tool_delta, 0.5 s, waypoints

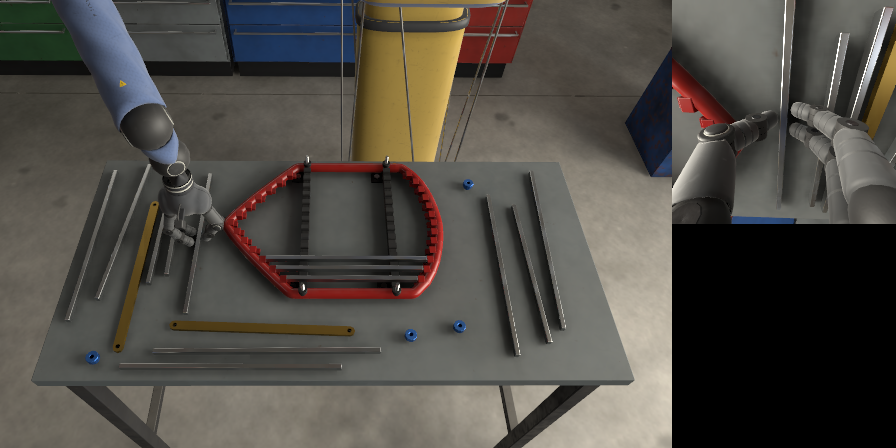R -315 1008 698, 0 100 0, -100 0 1, 15, tips 0 -19 176, 15 18 178, -15 19 178. Base. Camera 1881, 1 81 59, 100 -1 0

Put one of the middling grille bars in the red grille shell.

R500500500500500500493t500502500i500495500m500495500 B500500500
